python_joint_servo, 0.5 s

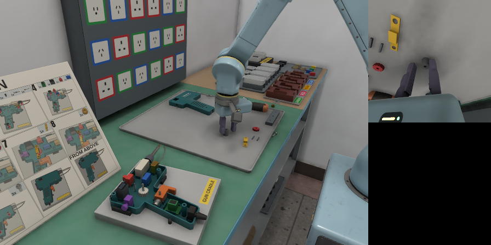R joints 7 31 11 123 -21 31 43, 477 16 27, 0 0 -100, 58 81 0, 28. Torso joints 411. Base. Camera 200 674 414, 48 -75 -46, -84 -55 1
arm.servo_j([0.120, 0.540, 0.200, 2.151, -0.369, 0.545, 0.744])
arm.gripper.move(0.028)
torso.move(0.411)
base.move(0.000, 0.000, 0.000)

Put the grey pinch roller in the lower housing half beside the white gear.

arm.servo_j([0.119, 0.539, 0.199, 2.151, -0.369, 0.544, 0.745])
arm.gripper.move(0.011)
